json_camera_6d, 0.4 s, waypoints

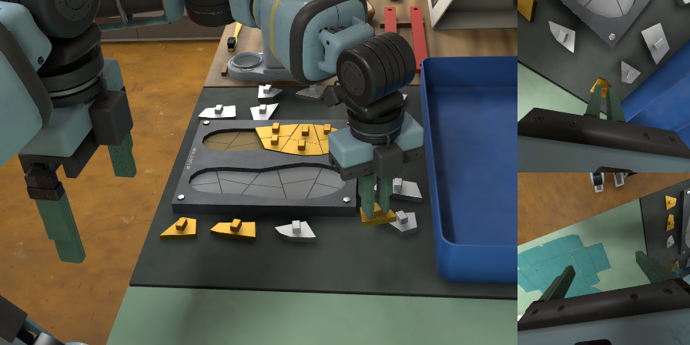R -146 29 646, 8 80 60, 23 -60 77, 110. L 157 43 954, 10 80 60, 94 -26 20, 11. Base. Camera 695, -9 -80 -60
{"right": {"position": [-0.146, 0.029, 0.646], "rotation": [-0.969, -0.072, 0.234, 0.230, -0.599, 0.767], "gripper": 0.110}, "left": {"position": [0.157, 0.043, 0.954], "rotation": [-0.315, -0.546, 0.776, 0.944, -0.264, 0.198], "gripper": 0.011}, "base": [0.000, 0.000, 0.000]}

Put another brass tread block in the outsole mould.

{"right": {"position": [-0.146, 0.029, 0.646], "rotation": [-0.969, -0.072, 0.235, 0.230, -0.599, 0.767], "gripper": 0.110}, "left": {"position": [0.095, 0.003, 1.009], "rotation": [-0.853, -0.246, 0.460, 0.513, -0.553, 0.657], "gripper": 0.000}, "base": [0.000, 0.000, 0.000]}
